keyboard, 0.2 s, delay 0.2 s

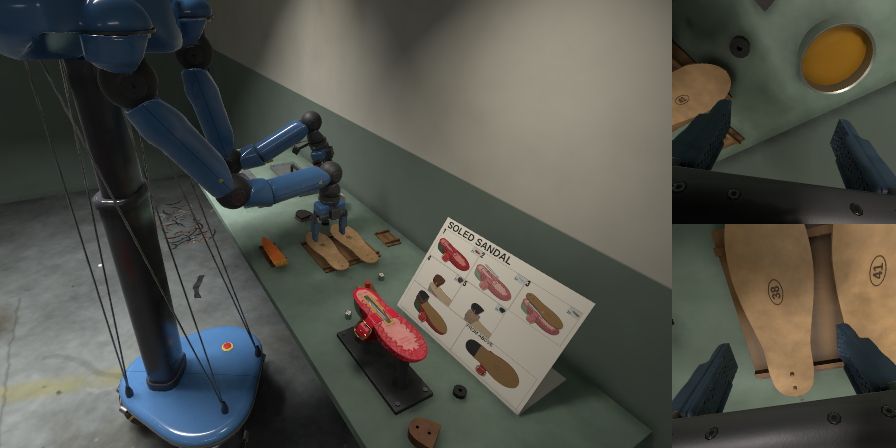R 2 732 1181, 0 100 0, 87 0 49, 94. L -9 634 1444, 29 95 9, 19 -14 97, 94. Base. Camera 1641, 2 51 86, 100 -4 0

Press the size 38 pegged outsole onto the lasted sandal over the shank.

R> a2 f18 w1
